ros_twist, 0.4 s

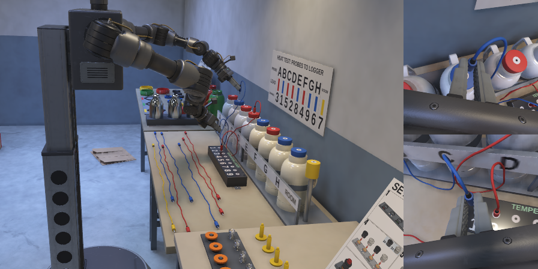R 580 163 903, 69 31 -66, 40 -91 0, 11. L 734 376 1063, 66 -35 -66, -47 -88 1, 10. Base. Camera 118 -1598 1460, 20 93 -31, 98 -20 5

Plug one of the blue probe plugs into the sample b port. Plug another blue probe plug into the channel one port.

right_twist: {linear: {x: 0.014, y: 0.001, z: -0.109}, angular: {x: 0.00, y: 0.00, z: 0.00}}
right_gripper: {position: 0.000}
left_twist: {linear: {x: 0.002, y: 0.000, z: -0.053}, angular: {x: 0.00, y: 0.00, z: 0.00}}
left_gripper: {position: 0.000}
cmd_vel: {linear: {x: 0.000, y: 0.000}, angular: {z: 0.000}}
